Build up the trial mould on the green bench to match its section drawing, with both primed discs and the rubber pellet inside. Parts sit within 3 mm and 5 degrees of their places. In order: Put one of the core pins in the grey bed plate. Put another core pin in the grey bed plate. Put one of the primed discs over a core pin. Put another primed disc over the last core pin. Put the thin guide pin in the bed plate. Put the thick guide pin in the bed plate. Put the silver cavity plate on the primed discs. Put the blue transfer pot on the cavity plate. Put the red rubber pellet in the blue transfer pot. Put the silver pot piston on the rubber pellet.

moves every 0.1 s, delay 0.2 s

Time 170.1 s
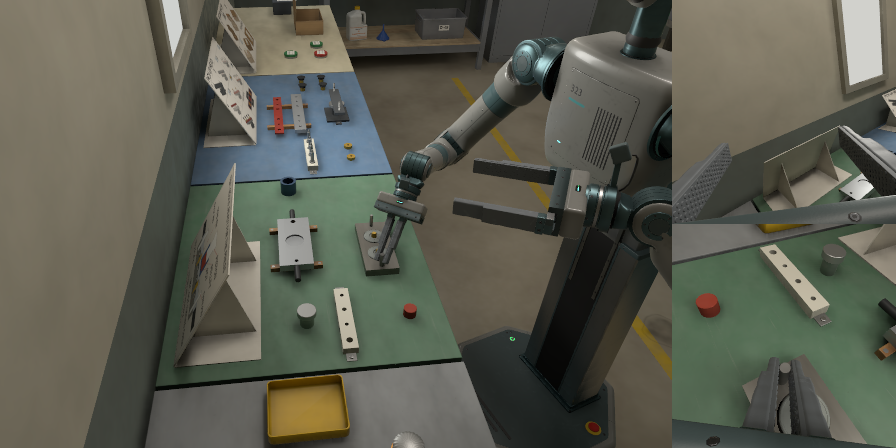C538 R528736515466572440413500550013e590712627 L549618428409507540541505591128e665670372

hold
hold
hold
R501496500
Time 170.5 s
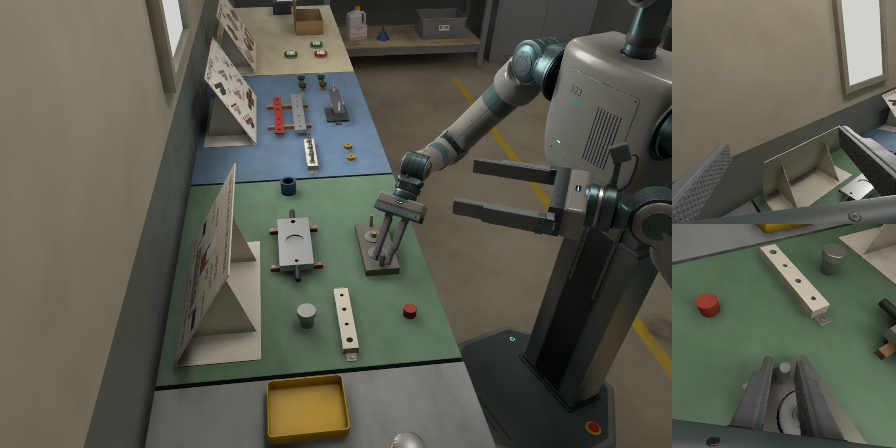C538 R528736515466572440413500550026e590712627 L549618429409507540541505591128e665670372

R501489500
R500480501501500500500
R498472502501499500500
R492471504503497499540
R482477507507494496540
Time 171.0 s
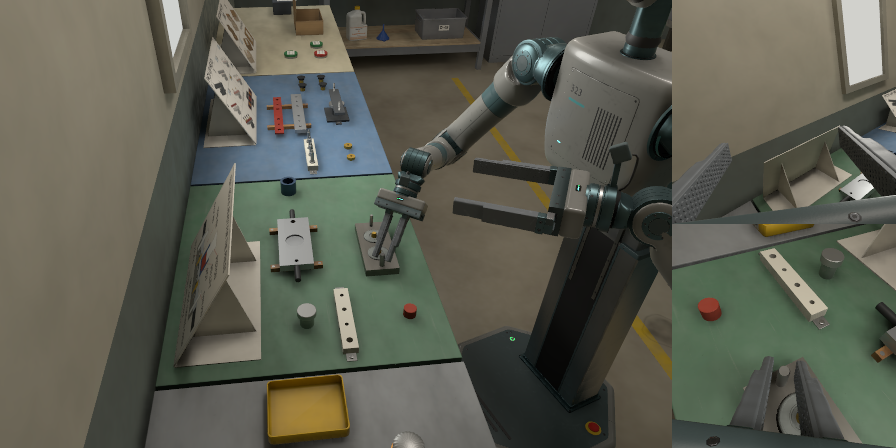C538 R527733515466573440413500550026e588712627 L549618429409507540541505591128e665670372

R471485512511490495540
R461494516514487493540
R456499519516485493531
R453502521517485493500
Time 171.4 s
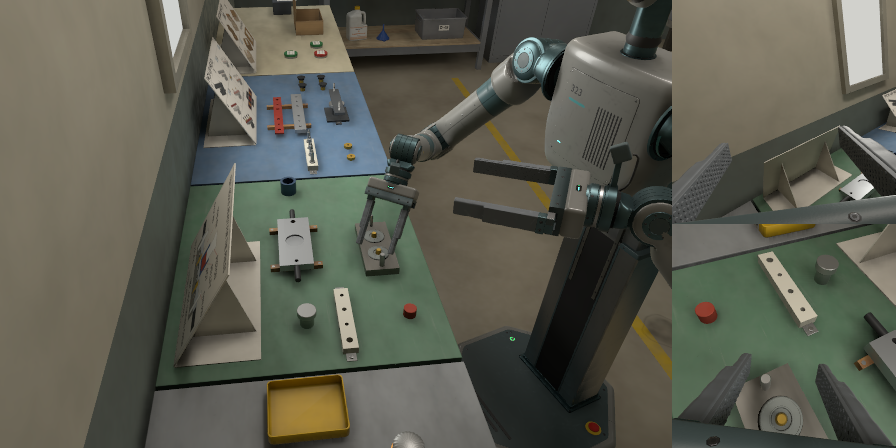C538 R521726517472578444410499543092e577706626 L549618428409507540541505591128e665670372

R452503522518484494500
R451503522518484495500
R450503522518484496500
R450503522518485496500
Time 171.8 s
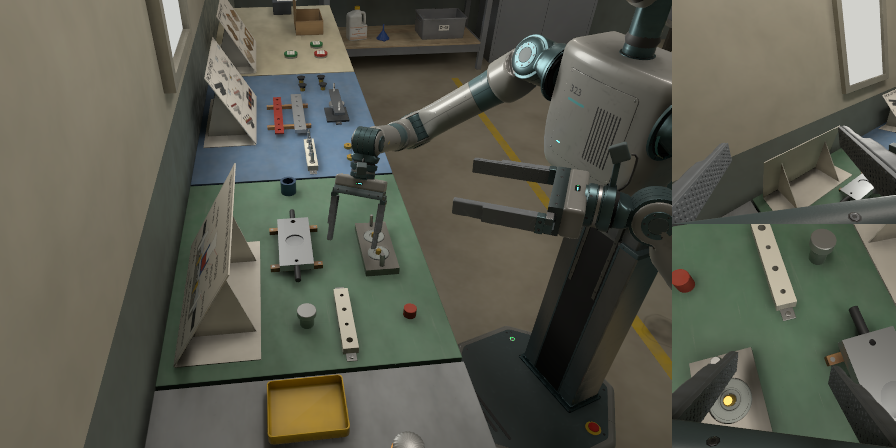C538 R506727523487589457404500527109e559695622 L548618429409507540541505591128e665670372

R450503522519485497500
R450503522519484498500
R450503523519484500500
R450503522519485501500
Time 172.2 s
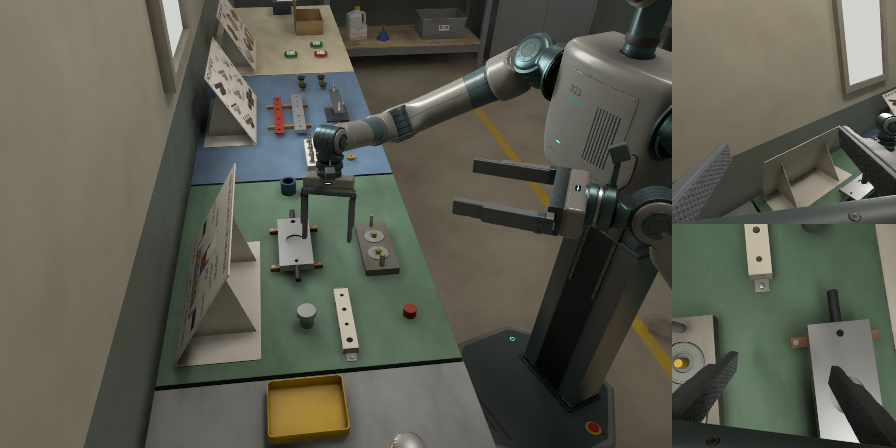C538 R490729530498596474401500510109e545685614 L548618429409507540541505591128e665670372

R454504521517486501500
R463505517514489502500
R475506512510492502500
R486504507
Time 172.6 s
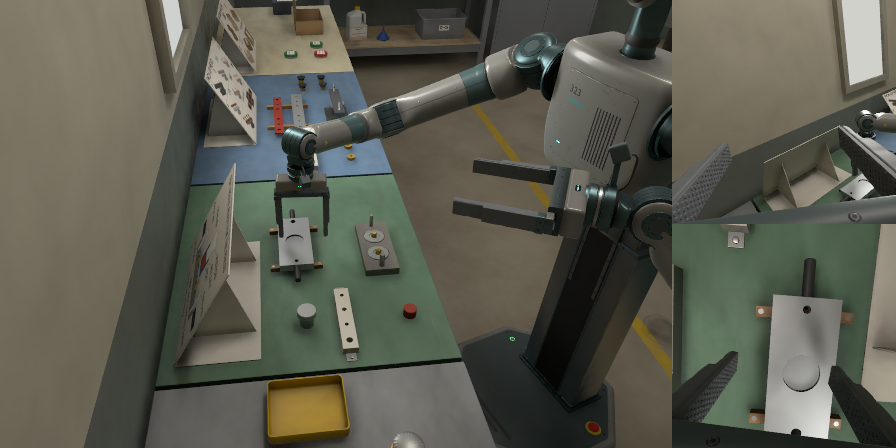C538 R474731537501600493400501493109e535676602 L548618429409507540541505591128e665670372

hold
hold
hold
hold
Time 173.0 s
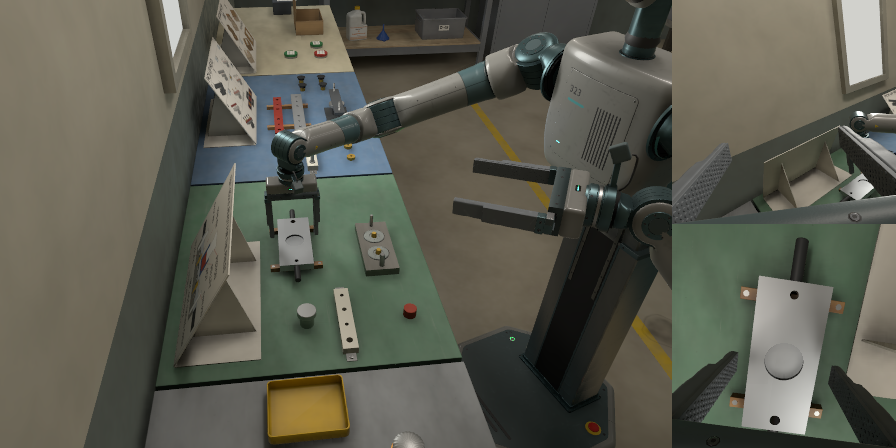C538 R469732539500600500401500488109e531672597 L549618429409507540541505591128e665670372

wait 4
R502509501
R502518501e503510492
R502526501
R501526500500500500500
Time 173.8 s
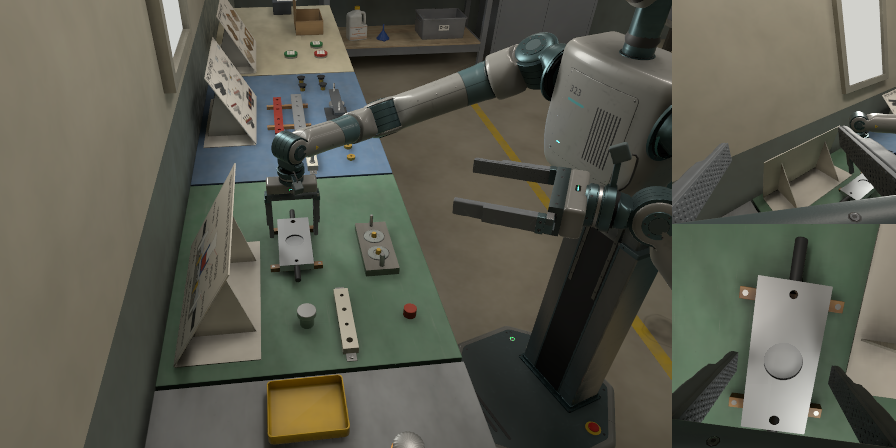C538 R469732539500600500401500488109e532672597 L549618429409507540541505591128e665670372

R501518500
hold
hold
R501500501
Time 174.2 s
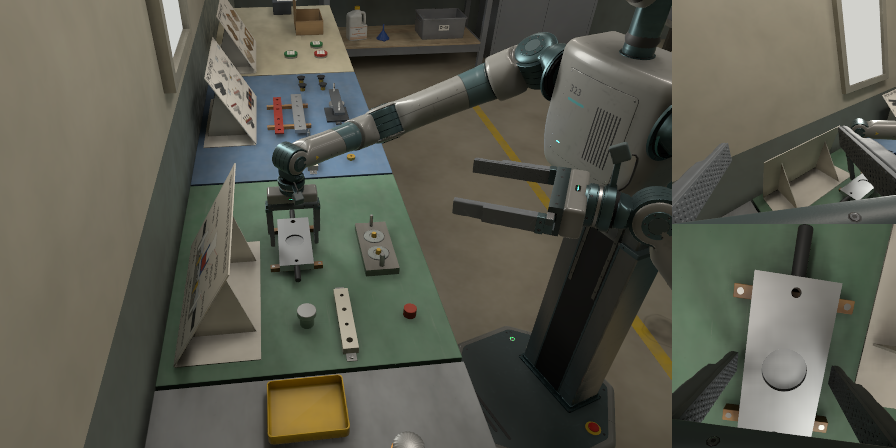C538 R469741539500600500401500488109e533676596 L548618429409507540541505591128e665670372

R501500501500500500460
R501499501500500500460
R501499501500500500460
R501499501500500500490
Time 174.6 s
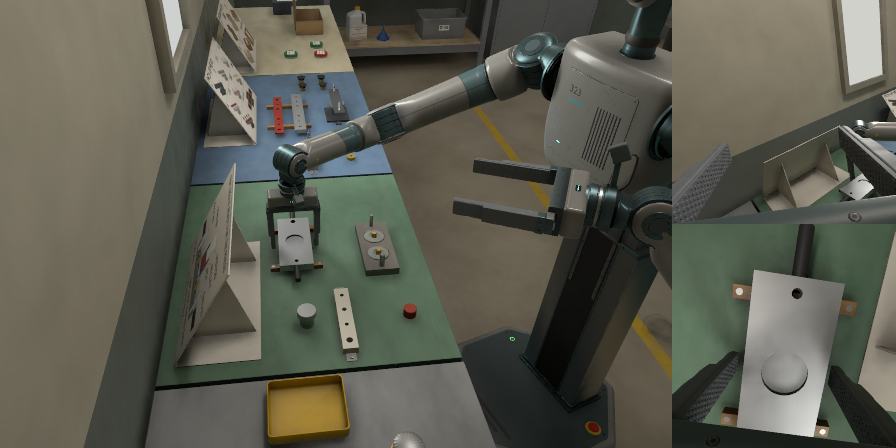C538 R469742539500600500401500488094e533676596 L549618429409507540541505591128e665670372

R501499501500500500490
R501499501500500500490
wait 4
R501489501
R501479501
R501466500500502500500
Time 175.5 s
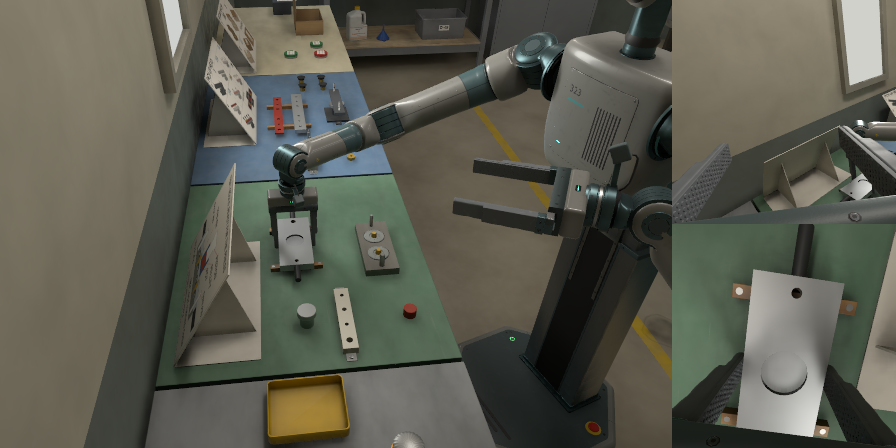C538 R469742539500600500401500488090e533676596 L549618429409507540541505591128e665670372

R503458499500504501500
R508460500500509500500
R511469500500515500500
R515480500500522500500
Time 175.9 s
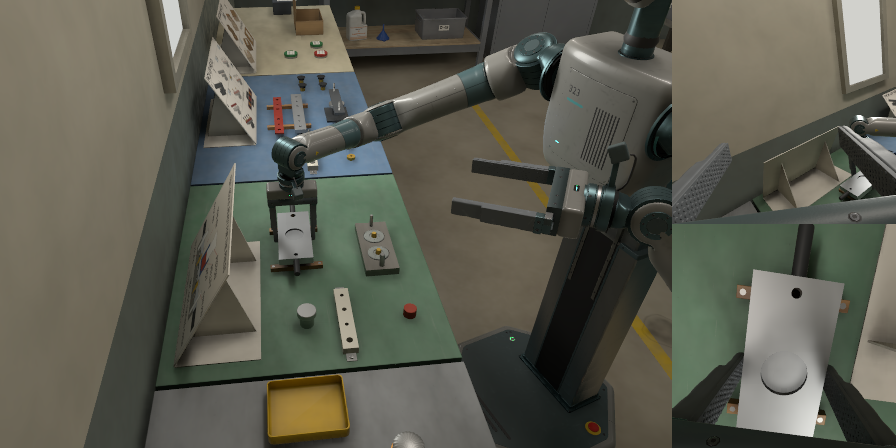C538 R469735539500600500401500490090e532674597 L548618429409507540541505591128e665670372

R517488500500526500500
R519493500500528500500e504504508
R519495500500528500500e504503508
R520496500500528500500e502498511
